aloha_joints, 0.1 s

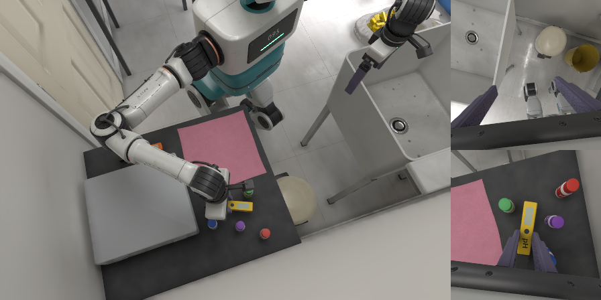R joints 129 82 -118 104 -79 90 -22, 415 -425 55, 12 12 -99, 69 -72 0, 27. L joints 125 34 -98 97 -60 98 -116, 418 140 177, 0 0 -100, 0 -100 0, 128. Torso joints 264. Base. Camera 539 -523 921, -28 23 -93, 66 75 -2
[2.185, 0.589, -1.706, 1.697, -1.040, 1.717, -2.029, 1.00, 2.260, 1.434, -2.064, 1.824, -1.372, 1.578, -0.382, 0.21, 0.264, 0.000, 0.000, 0.000]

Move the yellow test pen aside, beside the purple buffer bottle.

[2.185, 0.590, -1.706, 1.697, -1.040, 1.716, -2.029, 1.00, 2.213, 1.452, -2.078, 1.842, -1.401, 1.520, -0.389, 0.13, 0.264, 0.000, 0.000, 0.000]
